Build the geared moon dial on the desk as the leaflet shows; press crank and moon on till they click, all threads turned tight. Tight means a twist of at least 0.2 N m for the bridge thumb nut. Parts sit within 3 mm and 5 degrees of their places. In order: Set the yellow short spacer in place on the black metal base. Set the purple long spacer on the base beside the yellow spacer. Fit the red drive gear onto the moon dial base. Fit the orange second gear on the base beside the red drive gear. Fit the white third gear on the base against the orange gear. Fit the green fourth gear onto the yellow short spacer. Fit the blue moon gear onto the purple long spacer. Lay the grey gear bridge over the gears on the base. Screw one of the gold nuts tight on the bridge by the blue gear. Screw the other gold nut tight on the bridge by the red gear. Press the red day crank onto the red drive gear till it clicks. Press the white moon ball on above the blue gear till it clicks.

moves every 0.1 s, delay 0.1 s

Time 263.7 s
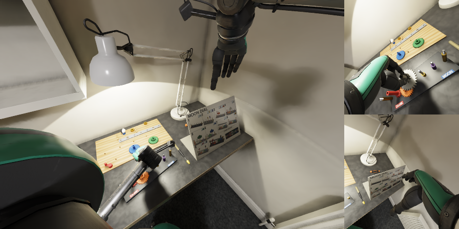C538 R537539343501600499547500588096t515488623i521606624m504606625r487607622l472604602e583505259 L466637329498600502558503418002t515465624i516441625m507455565r490458559l479459553e428606242

L500504500
L500503500
L500502499
hold
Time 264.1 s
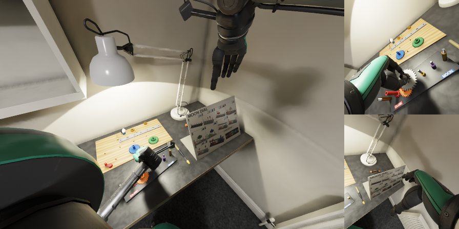C538 R537539343501600499547500588096t515488623i521606624m504606625r487607622l472604602e583505259 L466638329497600502558503418002t515465624i516441625m507455565r490458559l479459553e428606242

hold
hold
L500505500
L500512500
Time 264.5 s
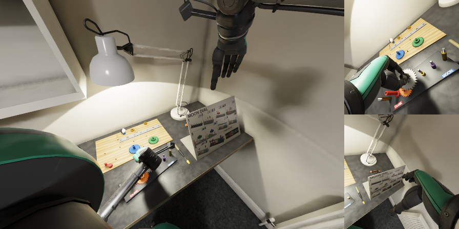C538 R537539343501600499547500588096t515488623i521606624m504606625r487607622l472604602e583505259 L466639328498600502558503418002t515465624i516441625m507455565r490458559l479459553e428605241

L500518500
L500520500
L500517499t502494499
L500513499
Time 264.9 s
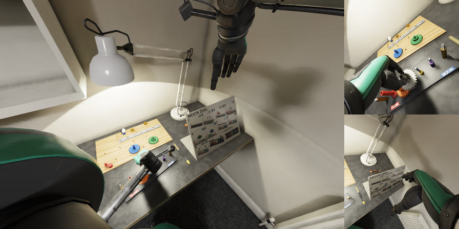C538 R537539343501600499547500588096t515488623i521606624m504606625r487607622l472604602e583505259 L466645329497600502557503418002t515465624i516441625m507455565r490458559l479459553e428605240

L500509500e497499501
L500508500
hold
hold
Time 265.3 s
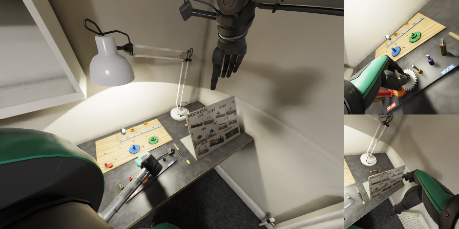C538 R537539343501600499547500588096t515488623i521606624m504606625r487607622l472604602e583505259 L466650329497600502557503418002t516465624i516441625m507455566r490458559l479459553e427605240

hold
hold
Lt500496499i501505499
Lt500499500i500502500
Lt500501500i500499500
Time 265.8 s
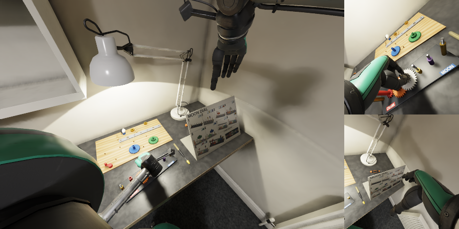C538 R537539343501600499547500588096t515488623i521606624m504606625r487607622l472604602e583505259 L466650329498600502557503418002t516465625i516440626m507455566r490458559l479459553e427605240

Lt500501500
Lt500502500i500498500
Lt500502500i499498500
Lt500506500i499494500m500500501r500500501l500500501
Lt499507500m500500502r500500502l500501503
Lm500499504l500501504
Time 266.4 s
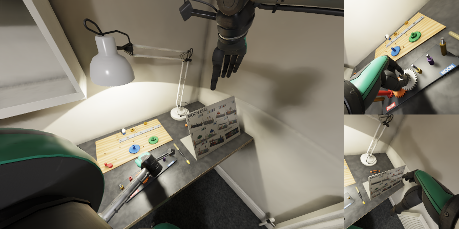C538 R537539343501600499547500588096t515488623i521606624m504606625r487607622l472604602e583505259 L466650329498600502557503418008t516469625i515437626m507455566r490458559l478459553e427605240

Li500498500m500501506r500500502l501501504
Lm500502504r500500502l501501503
Lm500501504r500500502l500500502
Lr500500502
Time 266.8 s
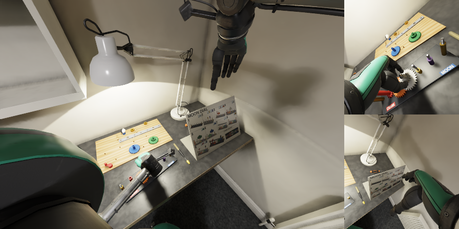C538 R537539343501600499547500588096t515488623i521606624m504606625r487607622l472604602e583505259 L466650329498600502557503418015t515474625i515432626m507457572r490458563l479461558e427605240

Lr500500502l500500501
hold
Lr500501501
L500498500r500501501
L500492500
L500485501r500501501
L500477505
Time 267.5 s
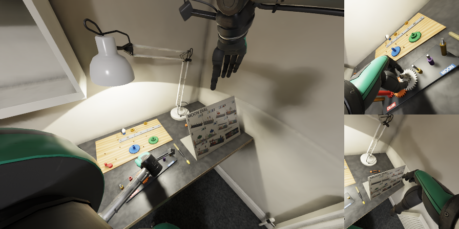C538 R537539343501600499547500588096t515488623i521606624m504606625r487607622l472604602e583505259 L466650329497600502557503418015t515474625i515432626m507456574r490459565l478461559e427605240

L500473511
L500476524
L500483536
L499492544499501500500e511506539
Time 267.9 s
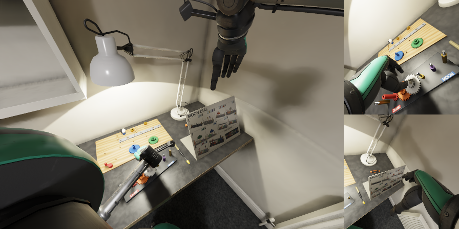C538 R537539343501600499547500588096t515488623i521606624m504606625r487607622l472604602e583505259 L466639334498600502557503418015t515474625i515432626m507456574r490460566l478461559e429607245

L499498546e509504539
L499500540500501499500
L499499533500501499500
L499499533500502499500
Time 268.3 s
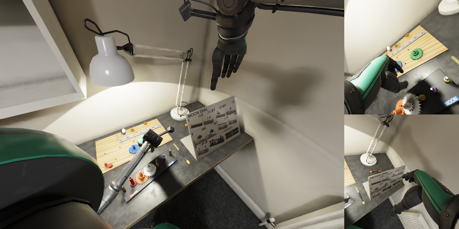C538 R537539343501600499547500588096t515488623i521606624m504606625r487607622l472604602e583505259 L466638351498600500557502418015t515474625i515432626m507456574r490460566l478461559e434609260

L498500538500503499500
L497502546500504499500
L497504551500505500500
L497510547501505500500
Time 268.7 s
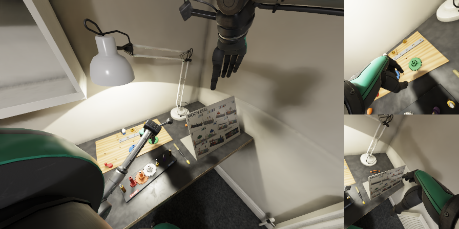C538 R537539343501600499547500588096t515488623i521606624m504606625r487607622l472604602e583505259 L465638367499600500554500416015t515474625i515432626m507456574r490460566l478461559e437607273

L498517538501505499500
L498524524
L499525513501502500500
L500520505
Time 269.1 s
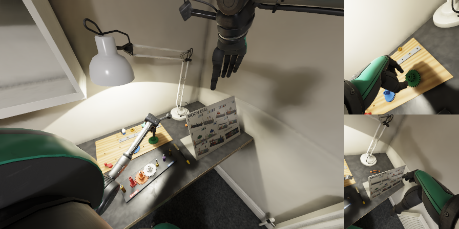C538 R537539343501600499547500588096t515488623i521606624m504606625r487607622l472604602e583505259 L464642382499600499549500413015t515474625i515432626m507456574r490460566l478461559e440604283

L500511501
L501505499
hold
L500500500
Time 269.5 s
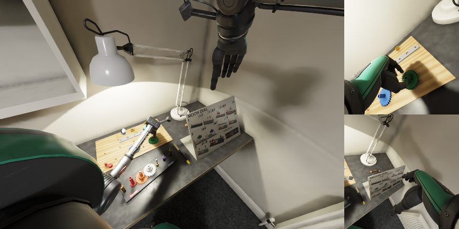C538 R537539343501600499547500588096t515488623i521606624m504606625r487607622l472604602e583505259 L464650385499600500548501412015t515474625i515432626m507456574r490460566l478461559e441604284

hold
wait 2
L497506500500500499500
L494513500t500496500i500504500
L495515499499500499500t500494500i500506500
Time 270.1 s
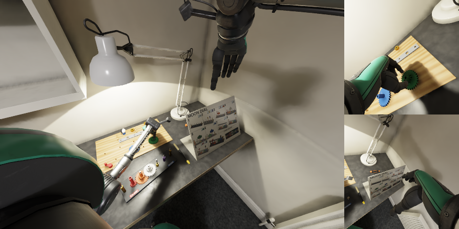C538 R537539343501600499547500588096t515488623i521606624m504606625r487607622l472604602e583505259 L463651385500600500548500412015t515474625i515432626m507456574r490460566l478461559e441604284

L498513499t500494500i500506500e497499501
L500507500t500494500i501507500
Lt500494500i501507500
Lt500495500i501507500
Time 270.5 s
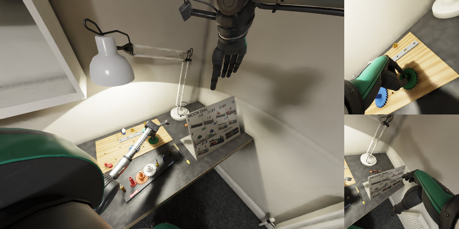C538 R537539343501600499547500588096t515488623i521606624m504606625r487607622l472604602e583505259 L462656385500600499548499412004t515467625i516440626m507456574r490460566l478461559e440604284

L500500500t500496498i500504498
Lt501491497i501509497m500500499r500500499l501500499
Lt501486495i502513495m500500497r500500497l501500497
Lt501486495i502513495
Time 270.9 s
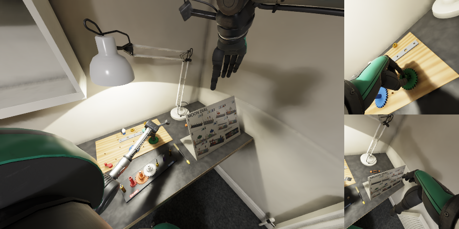C538 R537539343501600499547500588096t515488623i521606624m504606625r487607622l472604602e583505259 L462656385500600499548499412002t515466625i516442626m507456573r490460565l479461559e440604284

Lt501485495i502514495m500500497r500500497l501500497
Lm500500497r500500497
Lt501486496m500500497l500500498
L500498500m500500497r500500497l500500498
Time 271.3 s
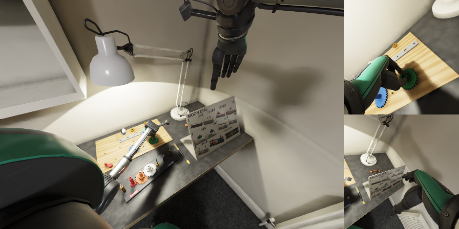C538 R537539343501600499547500588096t515488623i521606624m504606625r487607622l472604602e583505259 L462656385500600499548499412001t515465624i516442626m507456569r490460561l479461555e440604284

L500493500
L500487500m500500497r500499497l500499498
L500480499
L500474498t502486496m500500497l500499498
